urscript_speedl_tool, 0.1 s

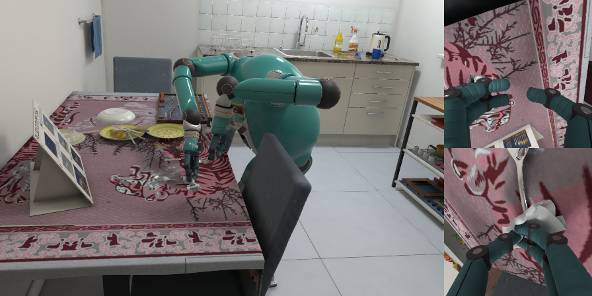R -81 656 1270, 4 82 -58, 32 54 78, 0, tips 0 -5 146, 12 4 147, -12 3 148. L 2 504 1118, -14 99 -10, -20 -12 -97, 21, tips 0 20 129, 12 -18 130, -12 -18 130. Base. Camera 690, 2 38 92, 100 -6 0

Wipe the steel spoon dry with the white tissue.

speedl(in_tool([-0.005, 0.008, 0.020, 0.00, 0.00, 0.00]), a=5) # right
rq_move(255) # right
set_thumb([0.000, 0.000, 0.000]) # right
set_index([0.000, 0.000, 0.000]) # right
set_middle([0.000, 0.000, 0.000]) # right
speedl(in_tool([0.000, 0.000, 0.000, 0.00, 0.00, 0.00]), a=5) # left
rq_move(212) # left
set_thumb([0.000, 0.000, 0.000]) # left
set_index([0.000, 0.000, 0.000]) # left
set_middle([0.000, 0.000, 0.000]) # left
set_base([0.000, 0.000, 0.00])
